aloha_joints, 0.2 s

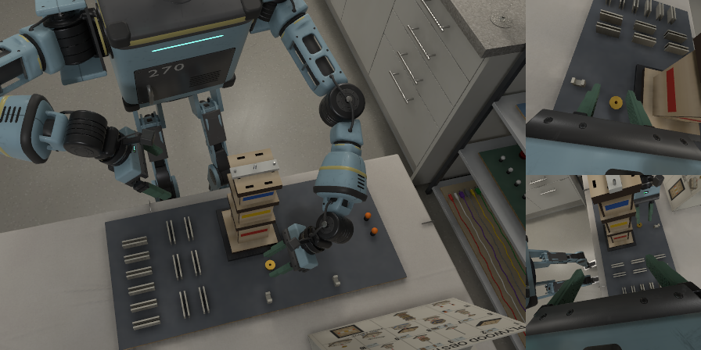R joints 133 62 -104 129 -68 55 -22, 394 -149 346, 8 56 -82, 99 -12 1, 110. L joints 89 19 -92 48 -52 59 -88, 588 64 73, -9 -69 -72, -99 13 1, 46. Torso joints 448. Base. Camera 984 -207 1250, -47 25 -84, 38 92 7
[1.552, 0.330, -1.603, 0.841, -0.910, 1.022, -1.536, 0.42, 2.316, 1.084, -1.808, 2.246, -1.181, 0.961, -0.383, 1.00, 0.448, 0.000, 0.000, 0.000]

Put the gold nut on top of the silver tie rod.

[1.548, 0.336, -1.606, 0.852, -0.914, 1.012, -1.532, 0.42, 2.315, 1.085, -1.808, 2.246, -1.181, 0.961, -0.384, 1.00, 0.448, 0.000, 0.000, 0.000]
